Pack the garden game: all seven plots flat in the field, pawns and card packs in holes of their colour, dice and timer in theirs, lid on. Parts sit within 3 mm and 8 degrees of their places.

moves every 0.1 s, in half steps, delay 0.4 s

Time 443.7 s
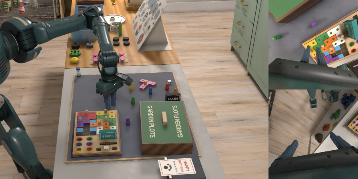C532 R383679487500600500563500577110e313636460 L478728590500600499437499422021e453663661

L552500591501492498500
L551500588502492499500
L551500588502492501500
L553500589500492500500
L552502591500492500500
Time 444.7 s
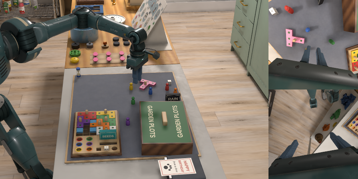C532 R383679487500600500563500577110e313636460 L506728639500600499449499414021e440670676

L504528507
L500514500
hold
hold
hold
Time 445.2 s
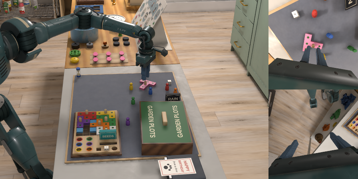C532 R383679487500600499563500577110e313636460 L513735651500600499452499413021e442669675

L500506500
L500514500499500498500
L500520500
L500522500
L501520498
L501514498
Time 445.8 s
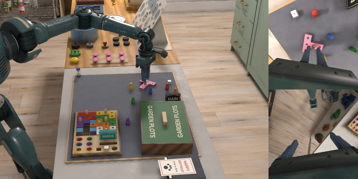C532 R383679487500600499563500577110e313636460 L513736651500600499452499412021e442669675

L500508500
hold
hold
hold
L500498500500500500486
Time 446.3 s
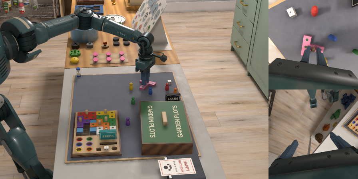C532 R383679487500600499563500577110e313636460 L513741651501600499452499413021e442670674

hold
L500500500
hold
hold
hold
L500492500500502500500
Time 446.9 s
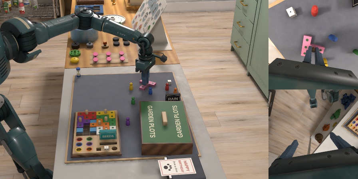C532 R383679487500600499563500577110e313636460 L513741651501600499452499413011e442670674

L500476500500504500500
L491458487500512500500
L475444465502528501500
L460448444502542501500
L449466428499552502500
L442482416499562502500
L440494415499568502500
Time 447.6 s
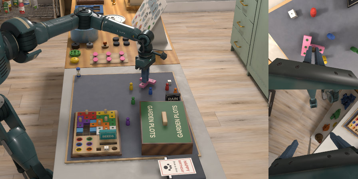C532 R383679487500600499563500577110e313636460 L512736650501600499448499415011e441670675

L441500413499574502500
L441502413499576502500
L440500415498578501500
L438500415498584501500
L440500415499584502500
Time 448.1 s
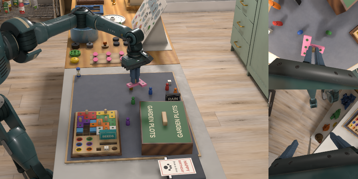C532 R383679487500600499563500577110e313636460 L497728629501600499409500458011e440669677

L441500413500584500500
Re500500500 L440500415500582500500e535486458
L440500415499580502500e540482451
L442498414499578502500e542484444
L440502415499576502500e542486437
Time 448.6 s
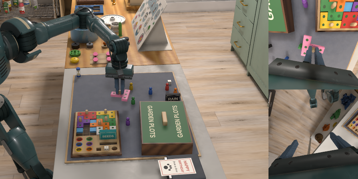C532 R383679487500600499563500577110e313636460 L483728608500600499403500525011e444669673

L442502416498568499500e539486432
L440504415498562499500e538482424
L443508418499556502500e535490419
L448518424499546502500e529494417
L459528442500532500500e521504429
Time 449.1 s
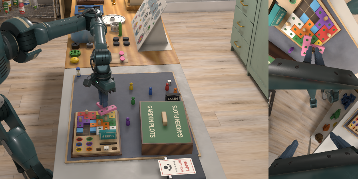C532 R383679487500600499563500577110e313635460 L467728584499600500446500584011e455665658

L481532471500516500500e511510464
L496526493
L500514500
L499504502498500499500
hold
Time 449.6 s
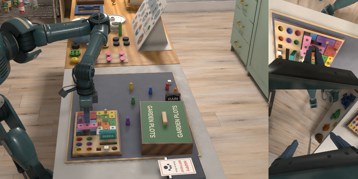C532 R383679487500600499563500577110e313635460 L452733563499600500492500600011e464663636

L502500501500500500500
hold
L500500500
L500500500
L502504499
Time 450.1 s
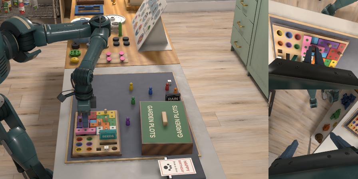C532 R383679487500600499563500577110e313635460 L452736563499600499493501600011e464664636

L502508499
L501510498
L500512500
L500512500
L500510500
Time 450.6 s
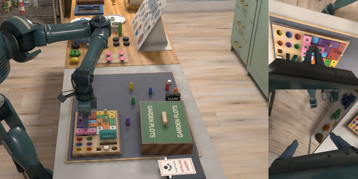C532 R383679487500600499563500577110e313635460 L452736563499600499493501600011e464664636

L500504500501500498500
hold
hold
L500502500500500500515
hold
